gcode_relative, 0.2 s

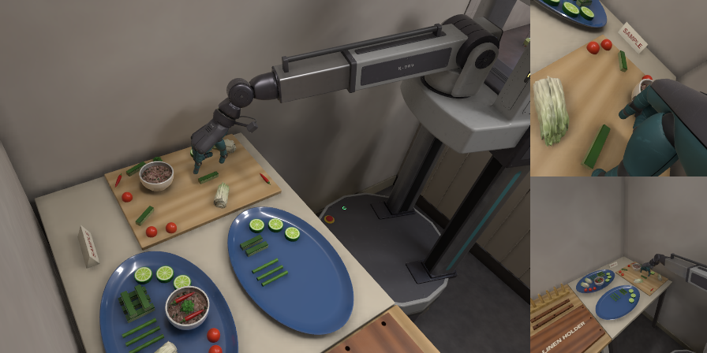R 783 31 70, -2 -1 -100, 93 37 -2, 44, tips 15 4 122, 15 90 122, 6 36 87, -8 31 78, -18 32 70. Base. Camera 922 887 879, -25 -67 -70, -96 26 9

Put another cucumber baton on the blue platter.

G91 G1 X0.6 Y-0.5 Z-16.5 A0.0 B0.0 C0.0 S43.4
